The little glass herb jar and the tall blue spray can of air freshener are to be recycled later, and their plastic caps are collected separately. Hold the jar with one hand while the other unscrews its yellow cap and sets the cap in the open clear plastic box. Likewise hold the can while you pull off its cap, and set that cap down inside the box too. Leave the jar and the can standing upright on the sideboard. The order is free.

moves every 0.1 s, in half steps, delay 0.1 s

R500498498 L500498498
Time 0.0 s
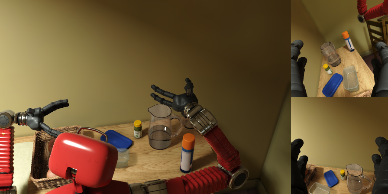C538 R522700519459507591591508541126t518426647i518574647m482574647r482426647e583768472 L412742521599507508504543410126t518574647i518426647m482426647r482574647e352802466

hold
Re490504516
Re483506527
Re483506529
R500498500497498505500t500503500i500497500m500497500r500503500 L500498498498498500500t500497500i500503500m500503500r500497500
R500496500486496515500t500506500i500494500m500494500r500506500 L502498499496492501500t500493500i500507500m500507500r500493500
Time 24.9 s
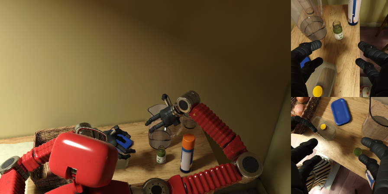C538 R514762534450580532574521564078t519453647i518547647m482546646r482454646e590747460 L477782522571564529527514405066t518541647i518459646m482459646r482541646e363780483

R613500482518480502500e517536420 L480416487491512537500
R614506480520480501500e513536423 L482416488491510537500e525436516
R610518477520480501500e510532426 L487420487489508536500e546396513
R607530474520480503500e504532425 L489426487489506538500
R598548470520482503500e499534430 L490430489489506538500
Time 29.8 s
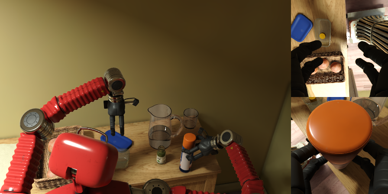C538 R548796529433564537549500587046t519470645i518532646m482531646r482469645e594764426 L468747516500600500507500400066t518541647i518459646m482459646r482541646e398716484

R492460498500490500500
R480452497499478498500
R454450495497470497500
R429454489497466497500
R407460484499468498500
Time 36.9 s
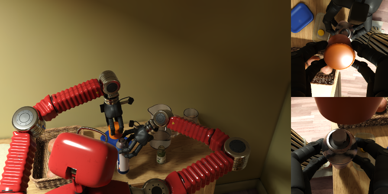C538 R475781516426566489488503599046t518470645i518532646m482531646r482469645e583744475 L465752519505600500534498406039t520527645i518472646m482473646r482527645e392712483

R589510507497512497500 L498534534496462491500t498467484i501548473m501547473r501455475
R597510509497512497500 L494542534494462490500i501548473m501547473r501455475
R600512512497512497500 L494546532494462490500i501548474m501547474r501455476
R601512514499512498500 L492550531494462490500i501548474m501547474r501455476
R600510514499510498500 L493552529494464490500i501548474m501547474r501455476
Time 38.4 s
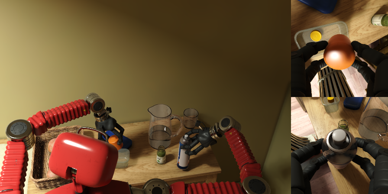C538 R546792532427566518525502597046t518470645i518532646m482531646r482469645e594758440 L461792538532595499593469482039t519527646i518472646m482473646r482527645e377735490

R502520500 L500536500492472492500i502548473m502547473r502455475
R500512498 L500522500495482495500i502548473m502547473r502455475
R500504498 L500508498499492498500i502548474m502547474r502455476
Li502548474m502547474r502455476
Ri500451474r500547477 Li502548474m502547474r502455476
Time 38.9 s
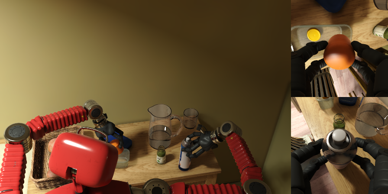C538 R547796532428566522529500596046t518470645i518532646m482531646r482469645e594759437 L461799538536593500593464501039t519527646i518472646m482473646r482527645e374740490

Li502548473m502547473r502455475
L500500498i502548473m502547473r502455475
R500496498 L500516498i502548473m502547473r502455475
R500498498 L503538497i502548474m502547474r502455476
L505554497i502548474m502547474r502455476
R500500498t500525492i500461484m500461484r500537486 L504558499i502548473m502547473r502455475
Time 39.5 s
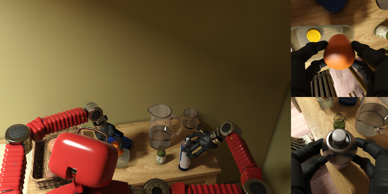C538 R547796532428566522529500596046t518470645i518532646m482531646r482469645e594759437 L461801538536593500593464501039t519527646i518472646m482473646r482527645e374742490

Rt500509498i500485497m500486497r500514497 L504556499i502548473m502547473r502455475
Rt500499500i500500501m500500501r500500501 L504546499i502548473m502547473r502455475
Rm500501500 L505532497i502548474m502547474r502455476
Ri500501500r500500499 L504520499i502548474m502547474r502455476
Rt500500499m500500499r500500499 L502512499i502548473m502547473r502455475
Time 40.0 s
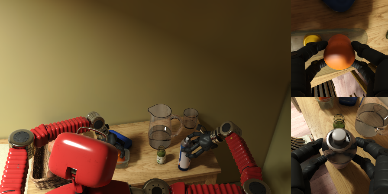C538 R547796532428566522529499596050t519467646i518534647m482533646r482467646e594759437 L462816538536593500593464501039t519527646i518472646m482473646r482527645e375750491

Rt500498500i500502499m500502500r500498499 L500506500i502548473m502547473r502455475
Rt500493500i500506499m500506500r500493500 L500500500i502548473m502547473r502455475
Rt500489501i500509500m500509501r500489501 Li502548473m502547473r502455475
Rt500492501i500507500m500507500r500492501 Li502548474m502547474r502455476
Rt500496501r500496501 Li502548474m502547474r502455476
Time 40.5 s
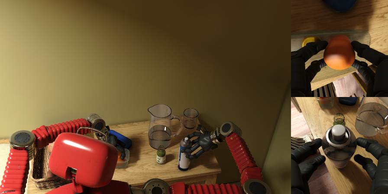C538 R547797532428566522529500596062t519461646i518539646m482538646r482462646e594759437 L463818538536593500593464501039t519527646i518472646m482473646r482527645e375751491

Ri500501500m500501500 Lt499474490i502538483m502537483r502464484
Rt500501500 Lt499491498i501514497m501514497r501487497
Lt500501500i500500501m500500501r500500501
Li500499500m500499500r500501500
hold
Lt500500499i500500499m500500499
Lt500502500i500498500m500498500r500501500
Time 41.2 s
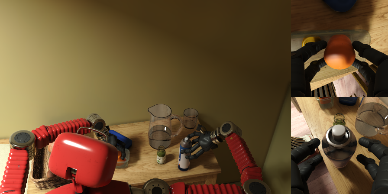C538 R547797532428566522529500596069t519458647i518543646m482542646r482458647e594759437 L463818538536593500593464501044t519530646i518470646m482471646r482530646e375751491

Lt500507500i500494500m500492500r500507500
Lt499512500i500488500m500487500r500512500
Lt499511500i500488500m500487500r500513500
Lt499506500i500493500m500493500r500507500
Lm500498500
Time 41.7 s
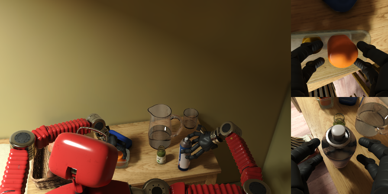C538 R547797532428566522529500596069t519458647i518543646m482542646r482458647e594759437 L463818538536593500593464501064t519540646i518460646m482460646r482539646e375751491

L500496498t500500501i500500501
R502492499 L499490498
R505486497 L498478500
R512476495 L496460499i500501500
R518466492 L496444499502498500500
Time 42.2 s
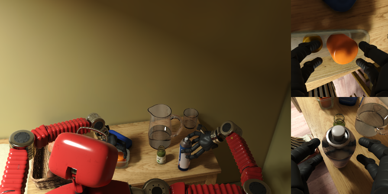C538 R547796532428566522529500596069t519458647i518543646m482542646r482458647e594759437 L462817538536593500593464501068t519542647i518458647m482458646r482542646e375750491

R523456491 L497438497508496500500
R527446490 L497438495516494500500
R534438488 L497446495525490500500
R541438485 L499452496531488499500
R549452483e500506502 L501446494535486498500
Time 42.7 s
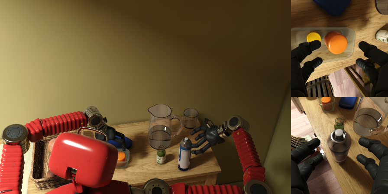C538 R553786530428566522529500596069t519458647i518543646m482542646r482458647e594759436 L461804538536593509593464501068t519542647i518458647m482458646r482542646e370740489

R554472482 L506438493535486498500e486432482
R551488484 L506434493533488500500e494434482
R545494484 L507434496529490499500e498438481
R531496489 L505450497521492499500e501456486
R520496493 L502468499512494501500e504476493
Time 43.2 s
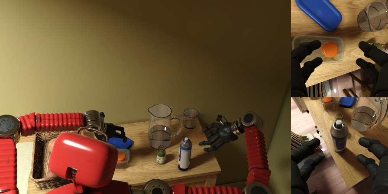C538 R566777526428566522529500596069t519458647i518543646m482542646r482458647e594760435 L462787538534584543593463501068t519542647i518458647m482458646r482542646e367723485

R509496498 L502484499506498501500
R502496499
hold
hold
hold
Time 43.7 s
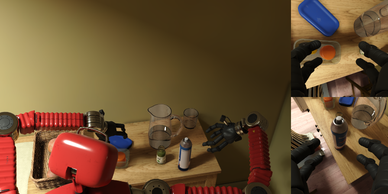C538 R569777525428566522529500596069t519458647i518543646m482542646r482458647e594759435 L463783538532581548593463500068t519542647i518458647m482458646r482542646e367720484

hold
hold
hold
hold
hold
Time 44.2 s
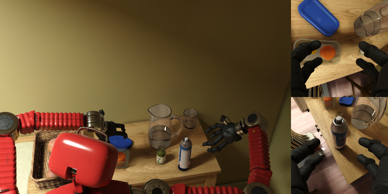C538 R569777525428566522529500596069t519458647i518543646m482542646r482458647e594759435 L463783538532581548593463501068t519542647i518458647m482458646r482542646e367720484

done
